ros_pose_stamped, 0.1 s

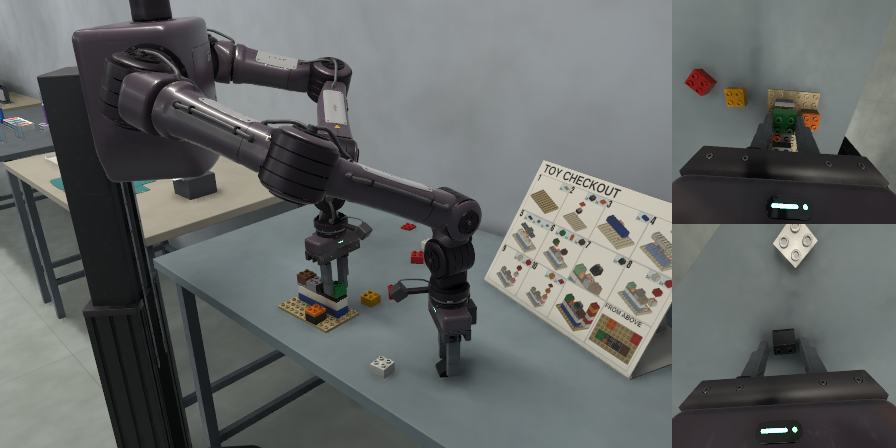R 548 -254 25, 0 0 -100, -8 100 0, 44. L 352 -34 74, 0 0 -100, -75 -67 0, 30. Base. Camera 376 -1151 658, -1 93 -37, 100 -1 -7
right_pose: {position: {x: 0.5478, y: -0.2544, z: 0.0245}, orientation: {x: 0.038, y: -0.999, z: 0.000, w: 0.001}}
right_gripper: {position: 0.0443}
left_pose: {position: {x: 0.3522, y: -0.0342, z: 0.0742}, orientation: {x: 0.913, y: -0.409, z: 0.000, w: 0.000}}
left_gripper: {position: 0.0304}
base: {forward: 0.0000, left: 0.0000, turn_left: 0.000}

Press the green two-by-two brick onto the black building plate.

right_pose: {position: {x: 0.5478, y: -0.2543, z: 0.0246}, orientation: {x: 0.038, y: -0.999, z: 0.000, w: 0.001}}
left_pose: {position: {x: 0.3515, y: -0.0337, z: 0.0607}, orientation: {x: 0.912, y: -0.409, z: -0.001, w: 0.000}}
left_gripper: {position: 0.0001}
base: {forward: 0.0002, left: -0.0001, turn_left: 0.000}
